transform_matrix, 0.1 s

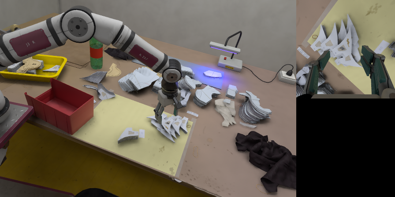R 530 -668 90, 12 -9 -99, -56 81 -15, 75. Camera -215 -628 737, 79 6 -61, 17 -98 12
matrix: -0.819 -0.561 0.121 0.530 -0.572 0.815 -0.095 -0.668 -0.045 -0.147 -0.988 0.090; gripper: 0.075

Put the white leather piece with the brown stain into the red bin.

matrix: -0.815 -0.565 0.129 0.536 -0.577 0.811 -0.097 -0.676 -0.050 -0.153 -0.987 0.072
